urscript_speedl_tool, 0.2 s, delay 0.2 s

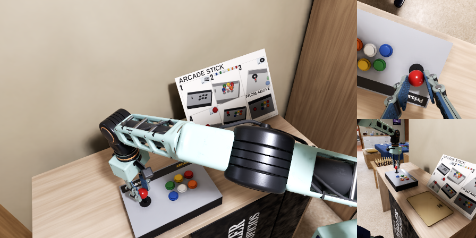R -185 696 444, 0 100 0, -52 0 -86, 33. Base. Camera 817, -7 67 74, 100 10 0

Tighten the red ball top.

speedl(in_tool([0.000, 0.000, 0.000, -0.02, -0.01, 0.01]), a=5)
rq_move(176)
set_base([0.000, 0.000, 0.00])
